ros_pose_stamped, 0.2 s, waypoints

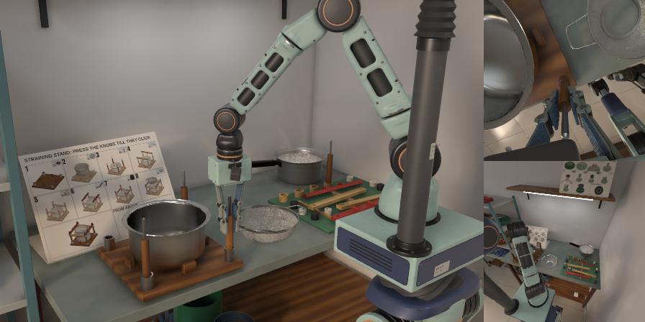R 352 283 974, 0 0 -100, -15 -99 0, 18. Base. Camera -655 961 1551, 77 -55 -32, -58 -82 1
pose: {position: {x: 0.3522, y: 0.2831, z: 0.9742}, orientation: {x: -0.997, y: 0.077, z: 0.000, w: 0.001}}
gripper: {position: 0.0183}
base: {forward: 0.0000, left: 0.0000, turn_left: 0.000}

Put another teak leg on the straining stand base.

gripper: {position: 0.0006}
